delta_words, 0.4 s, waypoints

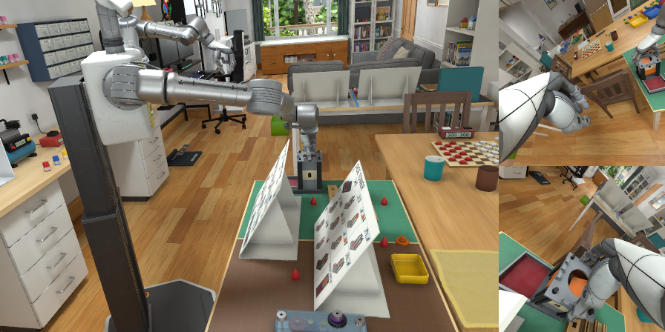R 200 602 1444, 5 100 -2, 15 1 99, 100, tips 9 -9 133, 25 107 136, 6 107 136, -11 107 131. L -135 280 1763, 0 100 0, -98 0 -18, 12, tips 16 -37 134, 26 -65 136, 7 -65 135, -11 -44 71. Base. Camera 769, -3 40 91, 100 8 0

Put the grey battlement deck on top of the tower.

R down 1 open 2t500499500i500501500m500501500r500501500 L right 0 tipaway 0 open 1t500500500m500500500r500500500 B500500500
